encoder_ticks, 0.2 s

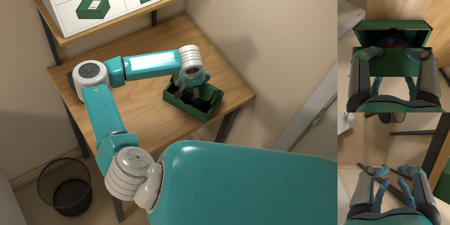R joints 0 28 -47 111 31 -43 28, 306 -57 782, 35 65 -67, 85 9 52, 28, tips 0 -21 123, 21 0 123, 0 21 123, -21 0 123. L joints 68 47 -65 106 66 -78 2, 492 139 995, 29 -14 -95, -30 93 -23, 62, tips 0 38 123, 39 0 123, 0 -38 123, -38 0 123. Torso joints 523. Base. Camera -240 206 2031, 50 0 -87, 11 -99 6
2051,2370,1514,3312,2404,1557,2368,28,0,-21,123,21,0,123,0,21,123,-21,0,123,2817,2579,1306,3255,2802,1162,2066,62,0,38,123,39,0,123,0,-38,123,-38,0,123,523,0,0,2048

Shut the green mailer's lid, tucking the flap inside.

2052,2370,1514,3311,2405,1557,2368,28,0,-21,123,21,0,123,0,21,123,-21,0,123,2761,2612,1297,3333,2686,1222,2120,61,0,38,123,36,0,123,0,-37,123,-37,0,123,523,0,0,2048
